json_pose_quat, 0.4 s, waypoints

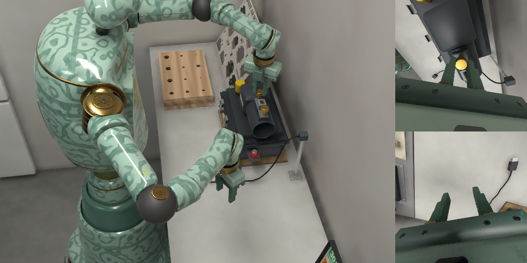R 387 -309 181, 1 -1 -100, -55 84 -1, 46. L 537 32 276, 0 0 -100, 86 -51 0, 22. Base. Camera 245 -1229 1397, 4 70 -72, 100 -7 -1
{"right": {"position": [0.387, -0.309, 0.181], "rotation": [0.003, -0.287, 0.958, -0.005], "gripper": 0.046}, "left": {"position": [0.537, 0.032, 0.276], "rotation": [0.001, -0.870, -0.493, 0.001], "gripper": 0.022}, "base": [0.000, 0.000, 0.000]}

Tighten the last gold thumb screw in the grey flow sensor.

{"right": {"position": [0.387, -0.310, 0.180], "rotation": [0.005, -0.293, 0.956, -0.003]}, "left": {"position": [0.536, 0.031, 0.276], "rotation": [0.001, -0.998, -0.065, 0.004], "gripper": 0.000}}
